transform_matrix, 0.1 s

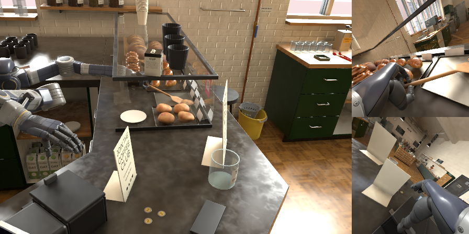R 457 -470 202, 36 -12 -93, 88 -29 38, 96, tips 15 -12 123, 21 106 124, 4 106 125, -13 107 122, -28 104 102. L 798 362 46, 47 14 -87, -57 -71 -42, 0, tips 17 -35 107, 18 -56 108, 7 -45 63, -10 -43 56, -22 -42 51. Camera 645 -1258 750, 17 86 -49, 98 -17 5
right matrix: 0.310 0.880 0.359 0.457 0.951 -0.288 -0.115 -0.470 0.002 0.377 -0.926 0.202; gripper: 0.096; thumb: 0.015 -0.012 0.123; index: 0.021 0.106 0.124; middle: 0.004 0.106 0.125; ring: -0.013 0.107 0.122; little: -0.028 0.104 0.102
left matrix: 0.677 -0.567 0.469 0.798 -0.690 -0.711 0.135 0.362 0.257 -0.415 -0.873 0.046; gripper: 0.000; thumb: 0.017 -0.035 0.107; index: 0.018 -0.056 0.108; middle: 0.007 -0.045 0.063; ring: -0.010 -0.043 0.056; little: -0.022 -0.042 0.051

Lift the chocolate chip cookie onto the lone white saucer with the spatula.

right matrix: 0.310 0.881 0.358 0.457 0.951 -0.288 -0.115 -0.470 0.001 0.376 -0.926 0.201
left matrix: 0.666 -0.549 0.506 0.800 -0.681 -0.724 0.110 0.359 0.305 -0.418 -0.856 0.050; thumb: 0.020 -0.052 0.097; index: 0.023 -0.039 0.096; ring: -0.010 -0.043 0.057
